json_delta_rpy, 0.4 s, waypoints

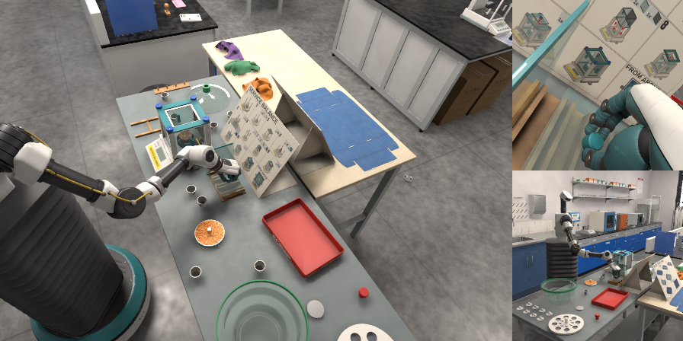R 447 -606 58, -1 0 -100, 66 -75 0, 13, tips 15 30 124, 24 58 125, 6 59 125, -10 43 56, -22 42 51. Base. Camera -349 -898 1123, 63 14 -76, 29 -95 6

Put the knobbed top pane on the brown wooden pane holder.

{"arm": {"position": {"x": -0.2, "y": -0.1, "z": -8.1}, "rotation": {"roll": -0.2, "pitch": -0.1, "yaw": 0.0}, "grip": 0.12, "thumb": {"thumb_x": 0.0, "thumb_y": -1.1, "thumb_z": 0.0}, "index": {"index_x": -0.1, "index_y": 1.1, "index_z": 0.0}, "middle": {"middle_x": 0.1, "middle_y": 1.0, "middle_z": -0.1}, "ring": {"ring_x": -0.1, "ring_y": 0.2, "ring_z": -0.2}, "little": {"little_x": 0.4, "little_y": 0.1, "little_z": 0.1}}}
